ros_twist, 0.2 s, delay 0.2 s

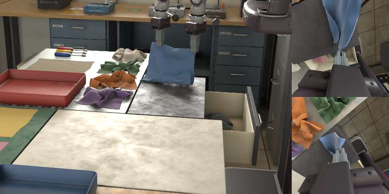R 520 13 960, 1 -1 -100, -44 -90 0, 4. L 360 100 962, 2 -2 -100, -49 -87 1, 3. Base. Camera 327 2074 1456, 11 -93 -34, -99 -13 2

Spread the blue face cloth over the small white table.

right_twist: {linear: {x: 0.005, y: -0.041, z: 0.075}, angular: {x: 0.01, y: 0.00, z: -0.58}}
right_gripper: {position: 0.003}
left_twist: {linear: {x: 0.067, y: 0.048, z: 0.071}, angular: {x: 0.01, y: 0.02, z: -0.52}}
left_gripper: {position: 0.006}
cmd_vel: {linear: {x: 0.000, y: 0.000}, angular: {z: 0.00}}
